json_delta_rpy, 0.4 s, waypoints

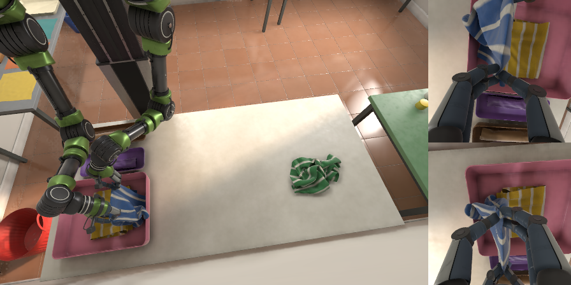R 637 -75 205, 17 0 -98, 3 -100 0, 0, tips 0 -8 142, 12 9 145, -12 8 145. L 507 -76 204, 29 0 -96, 4 -100 1, 0, tips 0 7 143, 12 -8 145, -12 -7 144. Base. Camera 788 330 1057, -44 5 -90, 15 99 -1

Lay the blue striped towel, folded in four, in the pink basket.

{"right": {"position": {"x": 0.4, "y": -127.4, "z": -107.6}, "rotation": {"roll": 5.0, "pitch": 7.4, "yaw": 0.4}, "thumb": {"thumb_x": 0.0, "thumb_y": 10.8, "thumb_z": -5.0}, "index": {"index_x": 0.0, "index_y": -8.5, "index_z": -3.2}, "middle": {"middle_x": 0.0, "middle_y": -8.2, "middle_z": -3.2}}, "left": {"position": {"x": 0.6, "y": -128.0, "z": -107.1}, "rotation": {"roll": 5.1, "pitch": 7.1, "yaw": 0.7}, "thumb": {"thumb_x": 0.0, "thumb_y": -10.3, "thumb_z": -5.0}, "index": {"index_x": 0.0, "index_y": 8.0, "index_z": -2.8}, "middle": {"middle_x": 0.0, "middle_y": 7.4, "middle_z": -3.4}}}
